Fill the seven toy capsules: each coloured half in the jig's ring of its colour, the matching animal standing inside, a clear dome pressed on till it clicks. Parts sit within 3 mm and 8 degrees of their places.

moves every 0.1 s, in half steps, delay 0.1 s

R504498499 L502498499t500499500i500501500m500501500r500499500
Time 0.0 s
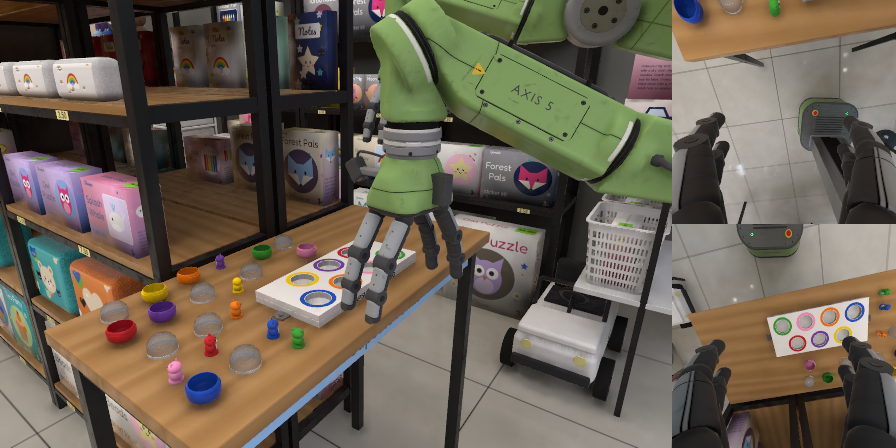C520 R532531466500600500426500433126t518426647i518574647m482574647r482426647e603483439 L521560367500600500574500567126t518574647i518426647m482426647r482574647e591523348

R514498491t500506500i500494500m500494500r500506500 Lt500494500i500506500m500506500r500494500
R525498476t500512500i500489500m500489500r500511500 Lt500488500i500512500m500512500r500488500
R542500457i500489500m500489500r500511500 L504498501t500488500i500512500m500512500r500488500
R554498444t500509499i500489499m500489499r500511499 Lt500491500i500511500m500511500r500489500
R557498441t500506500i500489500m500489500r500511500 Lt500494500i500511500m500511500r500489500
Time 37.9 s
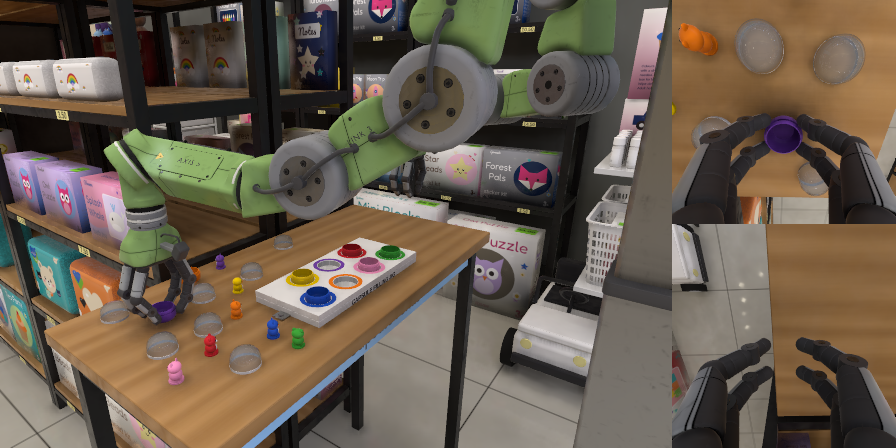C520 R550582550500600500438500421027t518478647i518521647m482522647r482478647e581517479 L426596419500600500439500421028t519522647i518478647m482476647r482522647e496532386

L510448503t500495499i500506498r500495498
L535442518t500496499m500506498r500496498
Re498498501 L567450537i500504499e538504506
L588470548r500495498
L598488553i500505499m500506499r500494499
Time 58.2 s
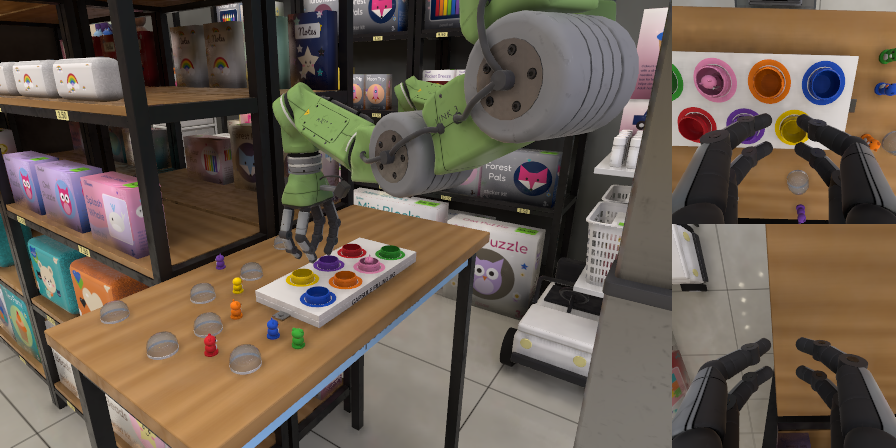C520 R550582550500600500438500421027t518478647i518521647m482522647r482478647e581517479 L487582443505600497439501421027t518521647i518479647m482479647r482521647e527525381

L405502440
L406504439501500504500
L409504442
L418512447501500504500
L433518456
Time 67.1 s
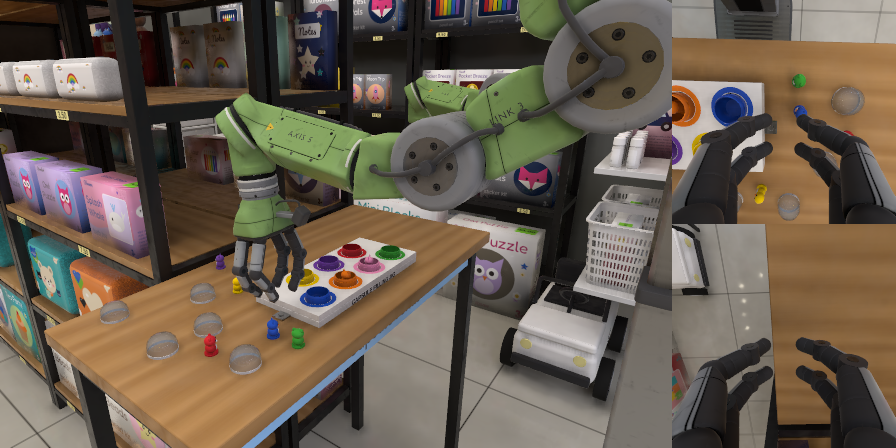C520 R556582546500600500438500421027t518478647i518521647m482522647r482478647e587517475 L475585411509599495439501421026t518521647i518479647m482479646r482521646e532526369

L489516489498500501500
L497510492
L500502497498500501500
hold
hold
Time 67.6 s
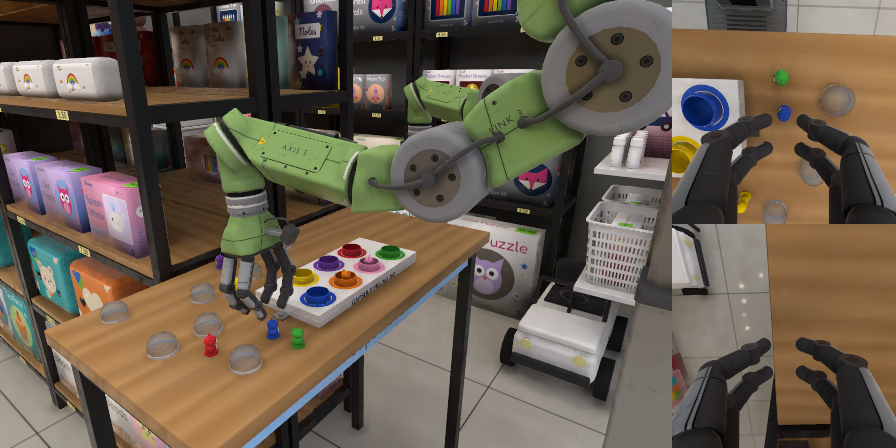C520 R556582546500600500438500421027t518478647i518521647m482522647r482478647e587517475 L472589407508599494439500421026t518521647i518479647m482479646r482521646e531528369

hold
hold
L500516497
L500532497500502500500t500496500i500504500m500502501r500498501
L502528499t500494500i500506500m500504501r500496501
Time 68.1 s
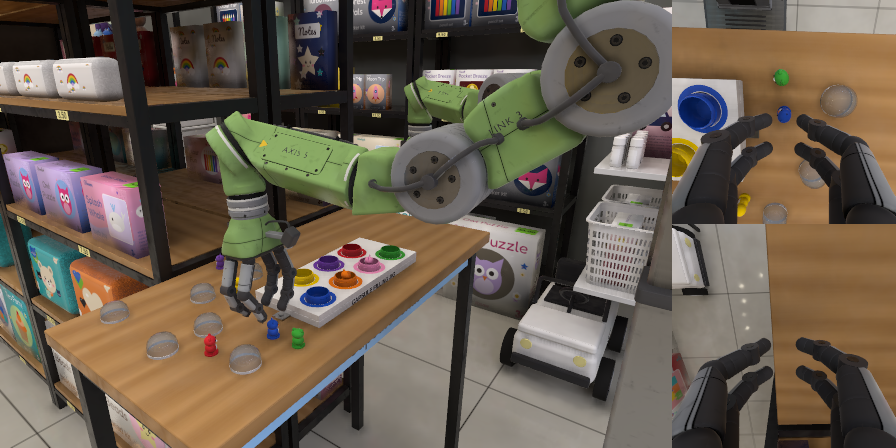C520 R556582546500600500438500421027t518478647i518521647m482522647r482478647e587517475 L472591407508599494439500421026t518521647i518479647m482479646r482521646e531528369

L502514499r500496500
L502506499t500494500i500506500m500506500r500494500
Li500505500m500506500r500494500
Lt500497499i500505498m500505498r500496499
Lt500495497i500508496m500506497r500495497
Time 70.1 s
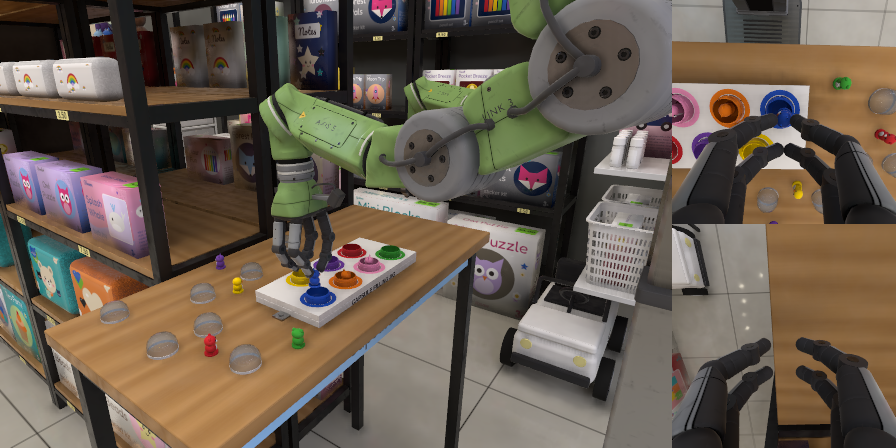C520 R556582546500600500438500421027t518478647i518521647m482522647r482478647e587517475 L488582427508599493438499421013t518514647i518485647m482493644r482508644e533524372

L503510500502500499500
hold
hold
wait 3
L499498498
L494498502 B497500500
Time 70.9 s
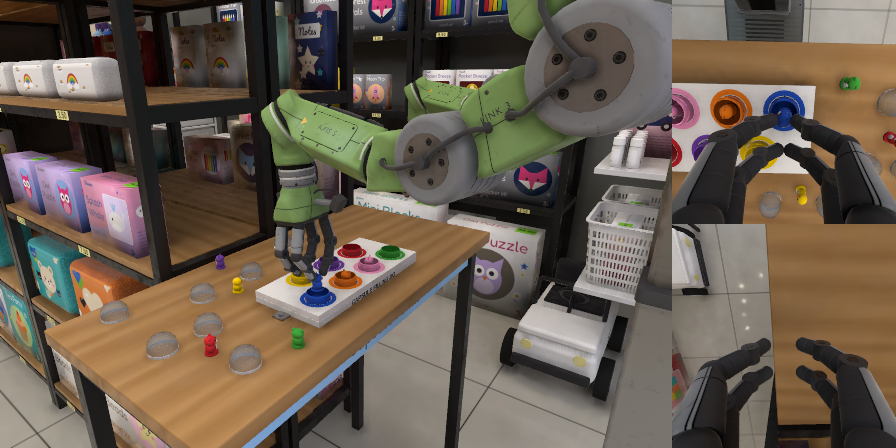C520 R556582546500600500438500421027t518478647i518521647m482522647r482478647e587517475 L489584427508599494438500421013t518514647i518485647m482493644r482508644e533525372

L489500509 B493500500
L486500511 B489500500
L485498510 B487500500
L483498511 B486500500
L483498511 B487500500
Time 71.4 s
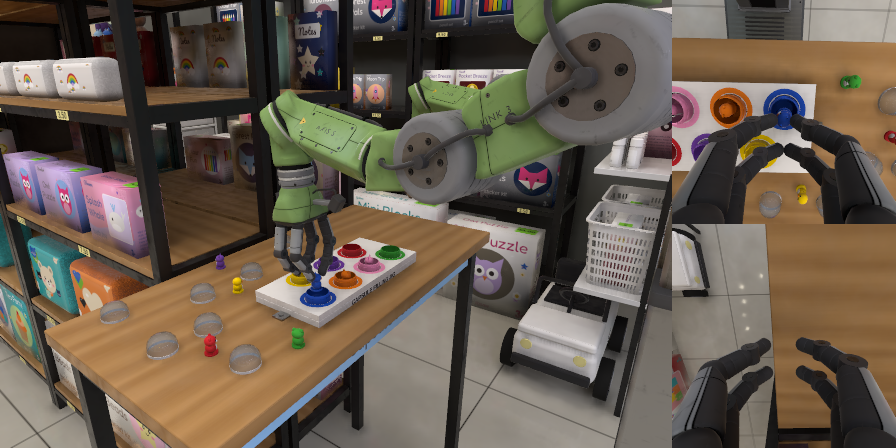C520 R559582544500600500438500421027t518478647i518521647m482522647r482478647e590517472 L488584428508599494438500421013t518514647i518485647m482493644r482508644e534524372

L483498511 B490500500
L486500508 B493500500
hold
hold
hold
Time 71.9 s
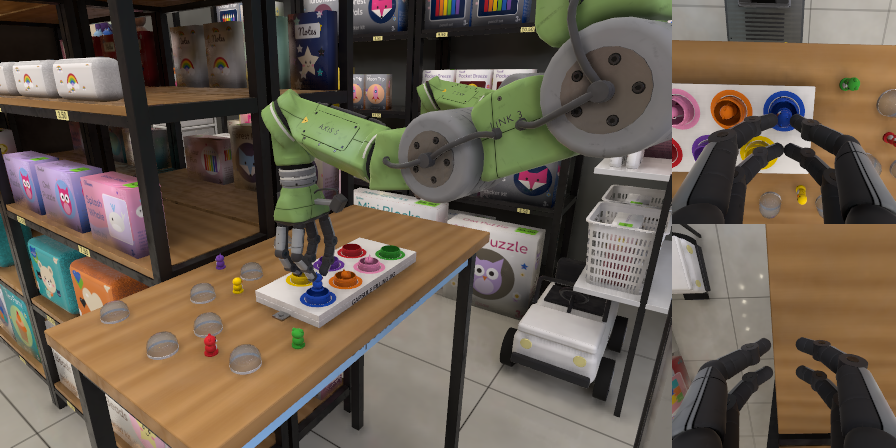C520 R563582540500600500438500421027t518478647i518521647m482522647r482478647e593517470 L489583427508599494438500421013t518514647i518485647m482493644r482508644e534524373

hold
hold
hold
Re498498501 Le497512502
hold
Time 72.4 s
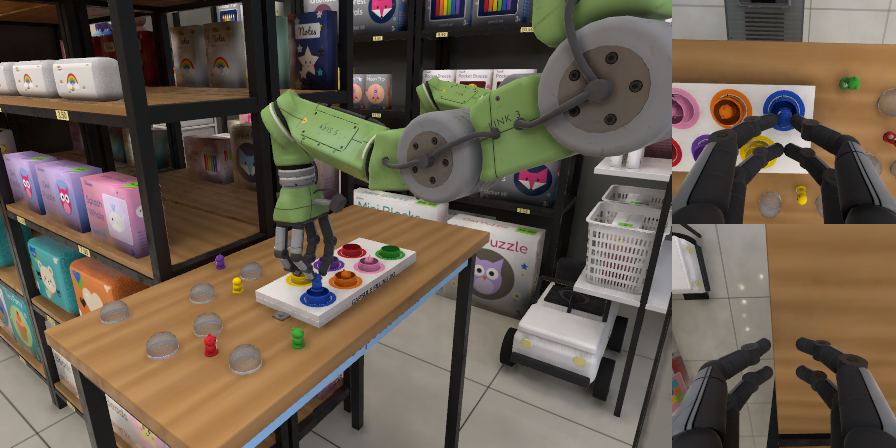C520 R563582541500600500438500421027t518478647i518521647m482522647r482478647e593517470 L489584427508599494438500421013t518514647i518485647m482493644r482508644e534524373

hold
hold
hold
hold
hold
hold
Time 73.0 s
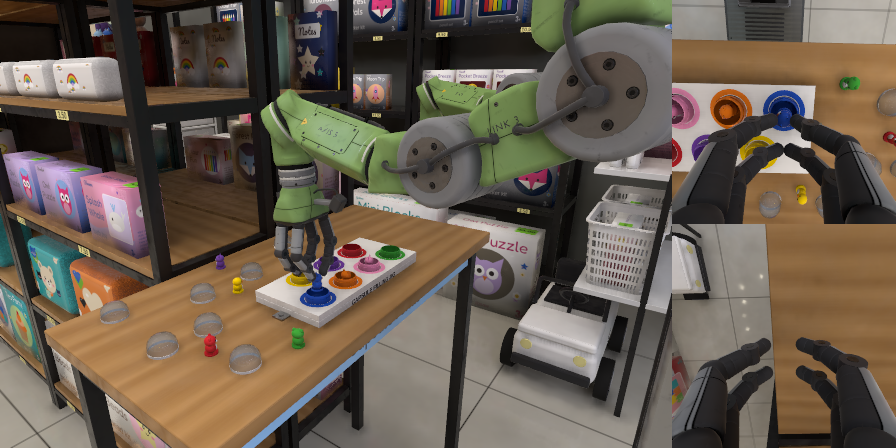C520 R563582541500600500438500421027t518478647i518521647m482522647r482478647e593517470 L489584427508599494438500421013t518514647i518485647m482493644r482508644e534526373

L500512497
L503526498
L503526498500498500500
L502518499t500496499i500508497
L499510498t500499500i500503499
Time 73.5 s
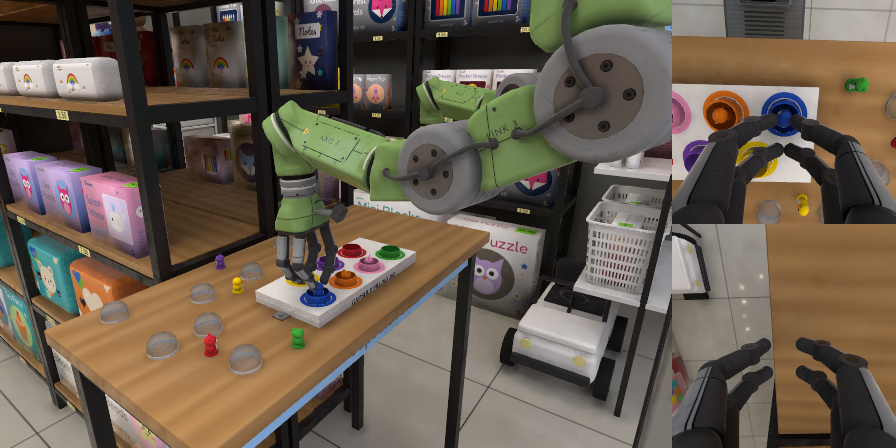C520 R563582541500600500438500421027t518478647i518521647m482522647r482478647e593517470 L489588427508599494439500421013t518514647i518485647m482493644r482508644e534527373

L500506497t500501500i500499500m500499500r500501500
Li500498500m500498500r500502500
Lt500501499i500498500m500497500r500503500
Lt500502500i500497500m500497500r500503500
L500494497t500506500i500495500m500492501r500507501
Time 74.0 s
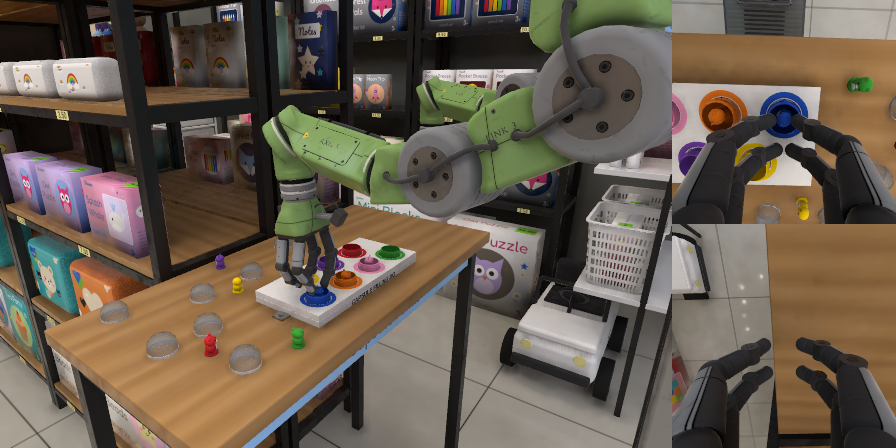C520 R563582541500600500438500421027t518478647i518521647m482522647r482478647e593517470 L489589427508599494439500421016t518515647i518483647m482491644r482510644e534528373

L499474496499498498500m500490502r500509502
L493454491499496498500m500491502r500509502
L473460465498492497500m500494502
L456480438498488494500m500496501r500504501
L460498417497484492500
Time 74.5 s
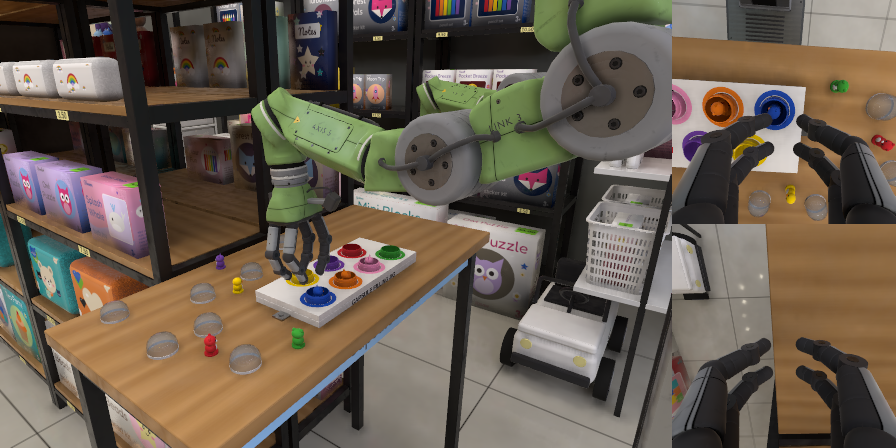C520 R563582541500600500438500421027t518478647i518521647m482522647r482478647e593517470 L485582422510599493442500418026t518521647i518478647m482480646r482520646e533525372

L475510410495484494500
L493520419495486494500
L503526432495486494500
L506526452496488495500
L505522473496492498500
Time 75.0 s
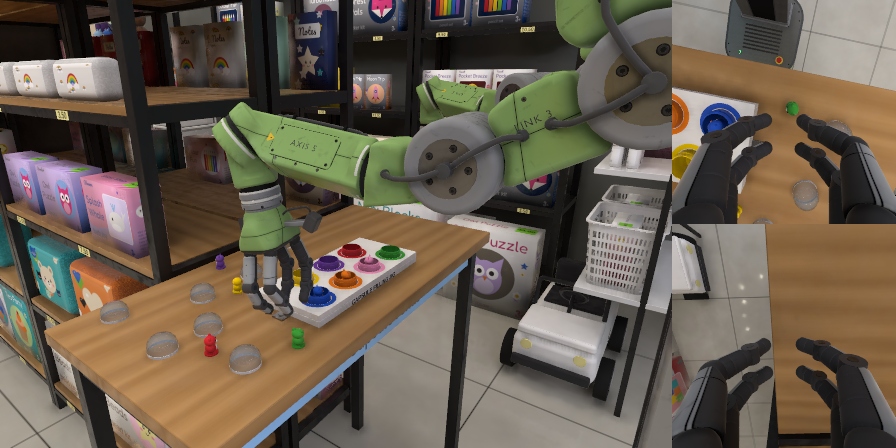C520 R563582540500600500438500421027t518478647i518521647m482522647r482478647e593517470 L481586403518598492454501411027t518521647i518478647m482479647r482521646e535525366

L503514488
L501506492
L501502494500500500500
hold
hold
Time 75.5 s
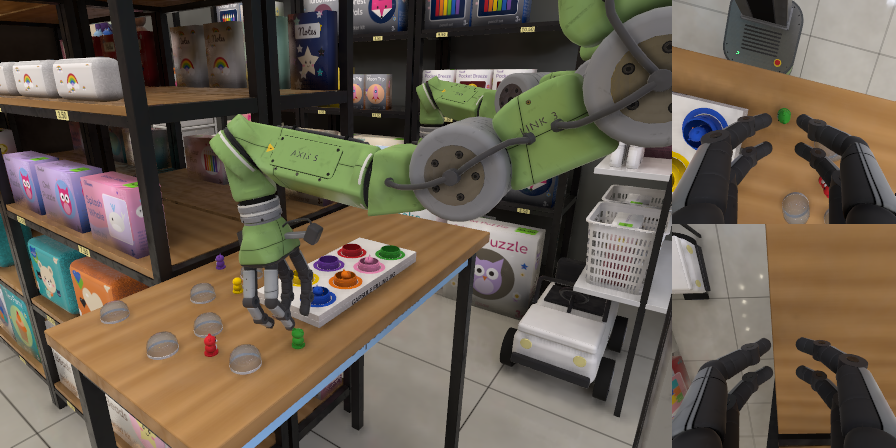C520 R563582541500600500438500421027t518478647i518521647m482522647r482478647e593517470 L481589400519598491456500410027t518521647i518478647m482479647r482521646e536526365

hold
hold
L502516499
L502530499t500496500i500504499m500503500r500498500
L502528499t500494500i500506499m500505500r500496500
L499514498m500505500
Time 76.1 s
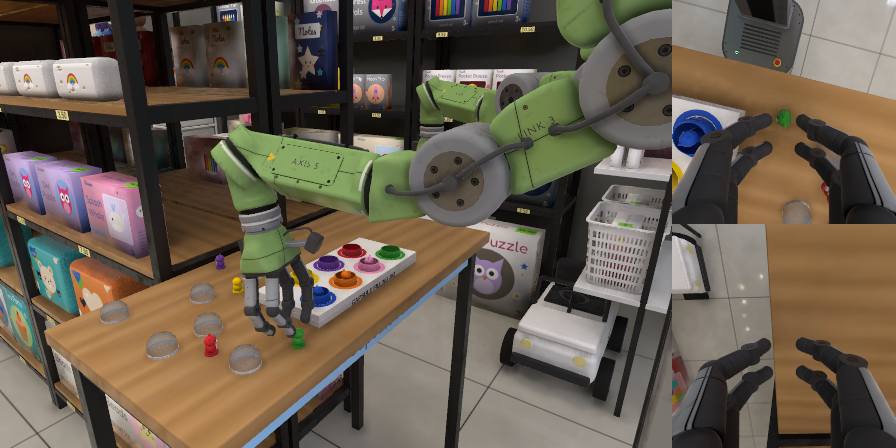C520 R563582541500600500438500421027t518478647i518521647m482522647r482478647e593517470 L482593400519598491456500410023t518519647i518480647m482480647r482521646e535528365

Lt500494500i500505500m500505500r500495500
L502500499i500504500m500505500r500495500
Lt500499500i500499500
Lt500497499i500503499m500502499r500499500
Lt500494497i500508497m500506497r500495498
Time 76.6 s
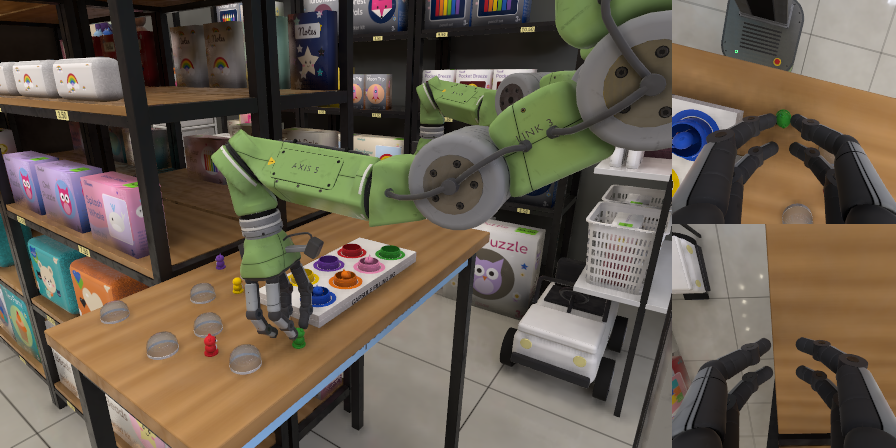C520 R563582541500600500438500421027t518478647i518521647m482522647r482478647e593517470 L482594400519598491456500410015t518514647i518483647m482487647r482514646e535529365

hold
Lt500494498i500509497r500495498
L500496497
L500472497m500501500
L502446503500502500500
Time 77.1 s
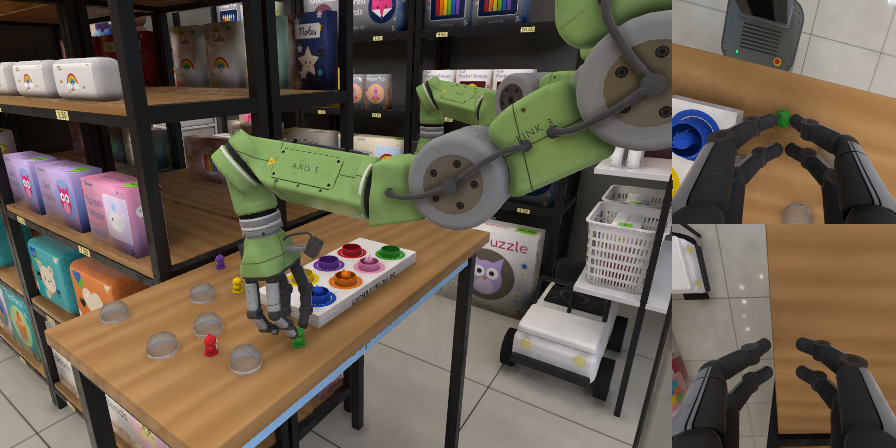C520 R563582541500600500438500421027t518478647i518521647m482522647r482478647e593517470 L481594400519598491456500410013t518513647i518484646m482492644r482509644e535529365

L513432526500504500500
L524434553500506500500
L532458579499508498500
L538482594499508498500
Re498498501 L542496599502506499500e485498542
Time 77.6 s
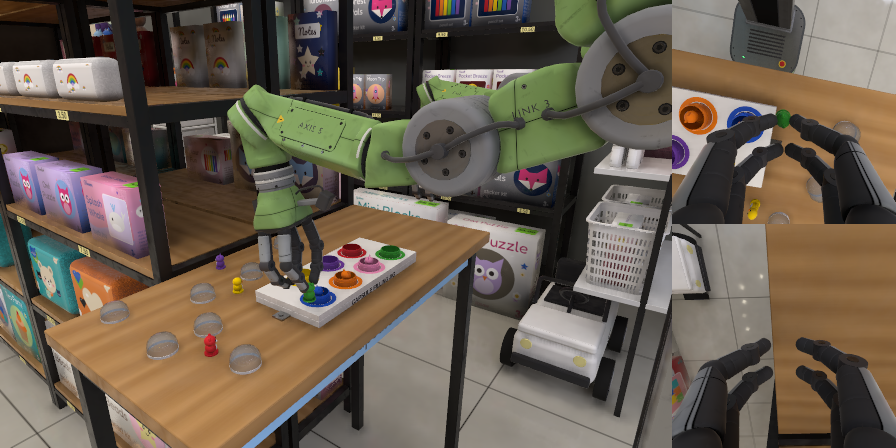C520 R563582540500600500438500421027t518478647i518521647m482522647r482478647e593517470 L487580413518598489452499412013t518513647i518484646m482492644r482509644e534521368

L544498598502506499500
L548500597502506499500
L552498596503506500500
L554500592503506500500
L556498591502506499500
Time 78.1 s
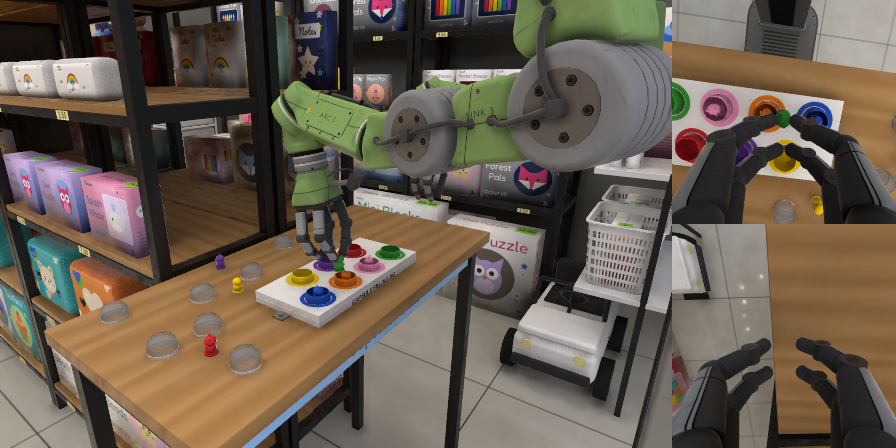C520 R563582541500600500438500421027t518478647i518521647m482522647r482478647e593517470 L499580439517598488447499415013t518513647i518484646m482492644r482509644e531519381

L560498590502506499500
L563498587503506500500
L565500583503506500500
L566500581502506499500
L561504572502506499500
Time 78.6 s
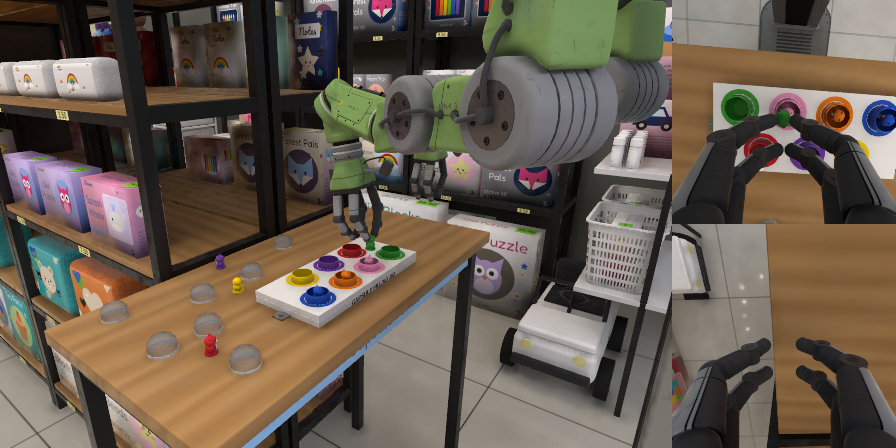C520 R563582541500600500438500421027t518478647i518521647m482522647r482478647e593517469 L515580463517598487442499419013t518513647i518484646m482492644r482509644e532516396

L553508558503506500500
L535516538503504500500
L519518521
L508514507502502499500
L503508500
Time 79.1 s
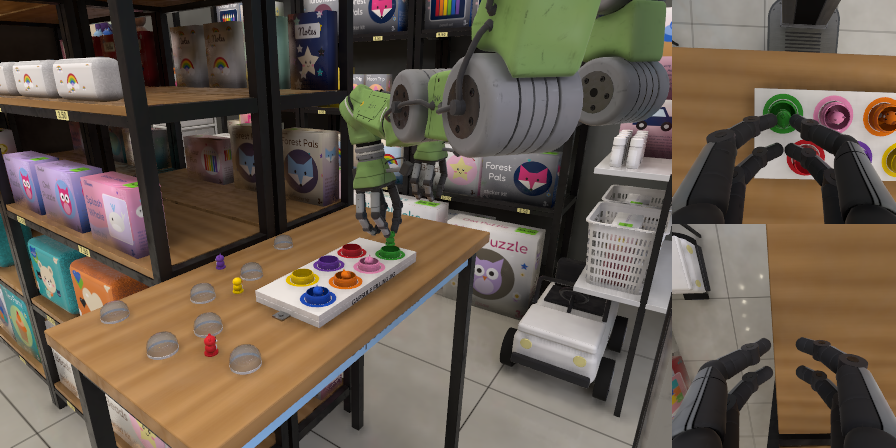C520 R563582541500600500438500421027t518478647i518521647m482522647r482478647e593517469 L525583475516598487439499421013t518513647i518484646m482492644r482509644e534514408

hold
hold
hold
L500500497
Le500508497
hold
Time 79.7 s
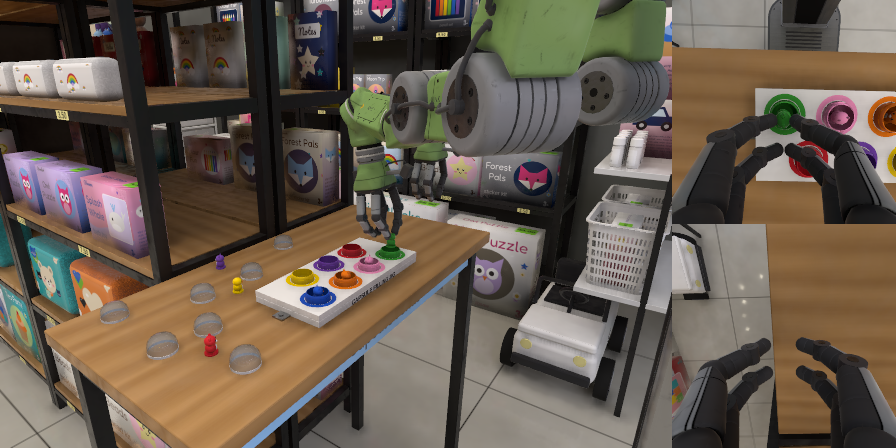C520 R563582541500600500438500421027t518478647i518521647m482522647r482478647e593517469 L526584475517598487438500421013t518513647i518484646m482492644r482509644e534515408

hold
hold
hold
L499512496
L499524496
L499526496
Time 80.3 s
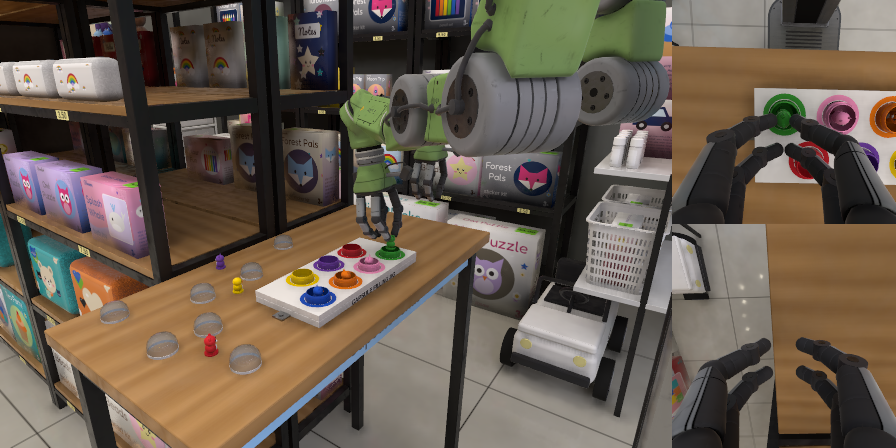C520 R563582541500600500438500421027t518478647i518521647m482522647r482478647e593517469 L525586475517598487438500421013t518513647i518484646m482492644r482509644e534516408

L500518497t500496498i500506498
L500510497t500499499i500502499
L500504497t500501500i500499500m500499500r500501500
Lt500501500m500498500r500502500
Lt500502500i500498500m500497500r500503500
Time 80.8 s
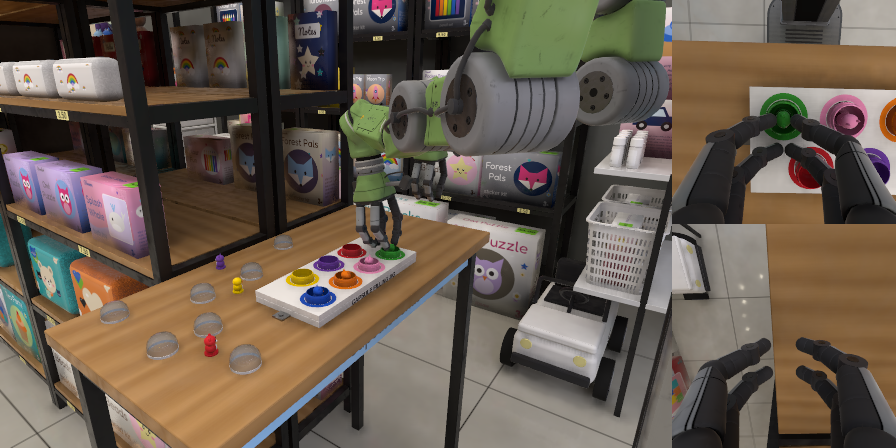C520 R563582541500600500438500421027t518478647i518521647m482522647r482478647e593517469 L525590475517598487438500421015t518514647i518483647m482492644r482509644e534518408

Lt500503500i500497500m500497500r500503500
L500494497t500506500i500494500m500492501r500507501
L498474494501498502500t500506500m500491502r500508502
L492452486501496502500i500498500m500491502r500508502
L466458460501492502500
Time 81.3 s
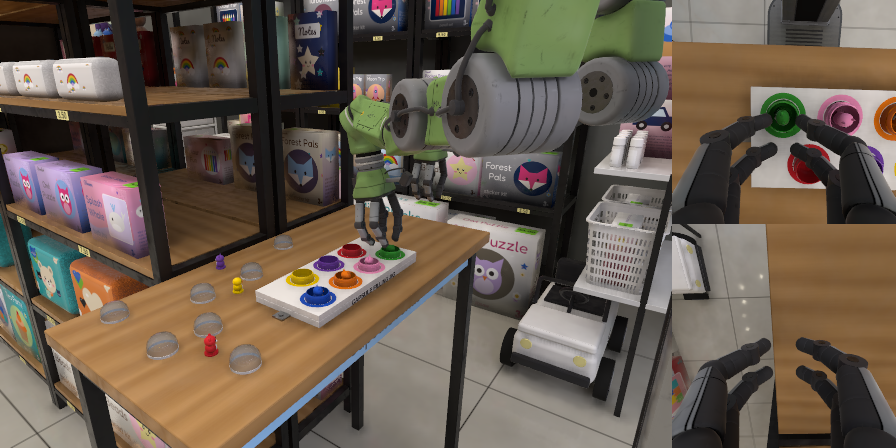C520 R563582541500600500438500421027t518478647i518521647m482522647r482478647e593517469 L525586474516598488439500421027t518521647i518478647m482484645r482517645e534517408

L439476431501490502500m500496501r500503501e485510446
L422492414500488503500e484520434
L417498410501488504500
L418502412501488504500r500501500
L419502413501490504500
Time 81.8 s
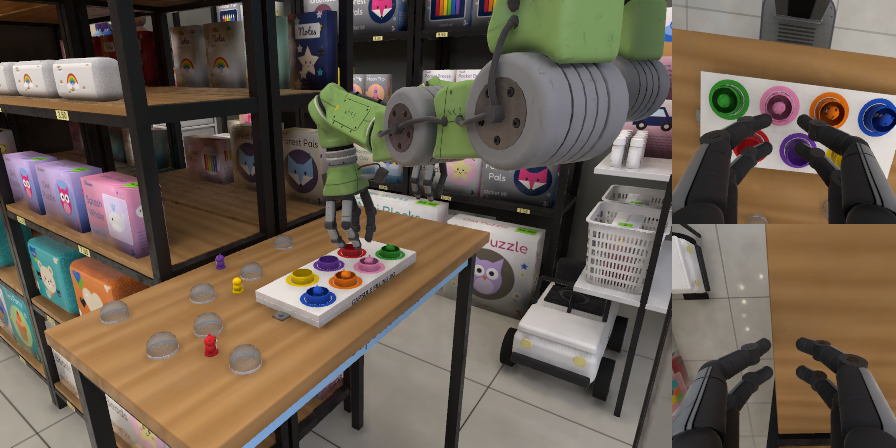C520 R562582541500600500438500421027t518478647i518521647m482522647r482478647e593516469 L508582456515599491447500415027t518522647i518478647m482479646r482521647e532519393

L421500415500490503500
L421500415500488503500
L419502413501488504500
L419502413501488504500
L421502412499488506500
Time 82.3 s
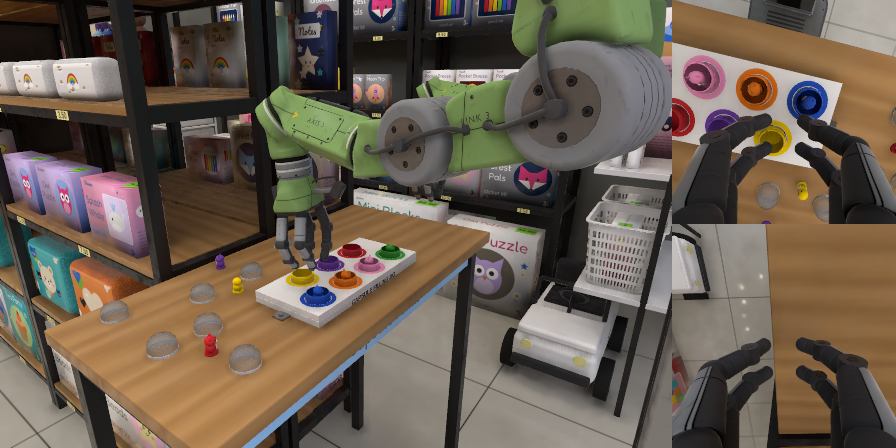C520 R563582541500600500438500421027t518478647i518521647m482522647r482478647e593516470 L486582434513599494456500410027t518522647i518479647m482479646r482521647e529522380

L421500412499488506500
Re498498501 L421500415501490504500e480514478
L421502415501490504500
L421502415501488504500
L422500416499488506500
